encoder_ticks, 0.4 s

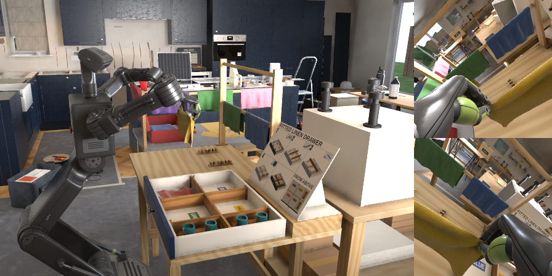R joints 122 35 -97 117 74 -85 87, 469 -91 325, 13 -1 -99, 99 -7 13, 0, tips 14 47 121, 18 57 126, 2 51 123, -10 43 56, -22 42 50. L joints 120 47 -96 117 74 -78 69, 484 148 325, 12 -1 -99, -99 7 -12, 0, tips 18 -43 123, 23 -54 127, 5 -45 122, -10 -43 56, -22 -42 51. Torso joints 379. Base. Camera -101 -1676 717, 36 89 -28, 93 -38 0
3438,2442,945,3380,2889,1079,3037,0,14,47,121,18,57,126,2,51,123,-10,43,56,-22,42,50,3409,2587,959,3382,2895,1166,2830,0,18,-43,123,23,-54,127,5,-45,122,-10,-43,56,-22,-42,51,379,0,0,2048

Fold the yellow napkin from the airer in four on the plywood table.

3357,2453,901,3450,2818,1098,3114,0,19,69,109,19,37,117,5,41,117,-10,43,56,-21,41,51,3327,2602,917,3455,2811,1191,2908,0,19,-72,108,19,-34,118,5,-37,116,-11,-42,56,-21,-41,51,379,0,0,2048
